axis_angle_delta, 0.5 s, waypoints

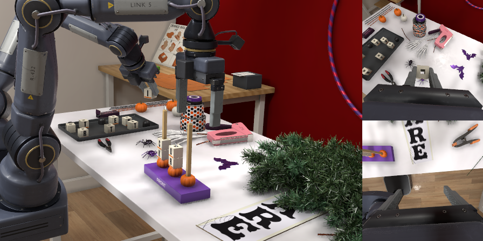R 321 -501 303, 0 0 -100, 0 -100 0, 110. L 520 48 221, 58 29 -76, 44 -90 0, 29. Base. Camera -254 -1316 571, 53 80 -27, 84 -54 3

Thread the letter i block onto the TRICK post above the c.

right position: 0.0 0.0 0.0; rotation: -0.50 -0.87 0.01 0.1
left position: -4.4 -11.8 3.4; rotation: 0.00 0.02 -1.00 21.2; gripper: 2.4
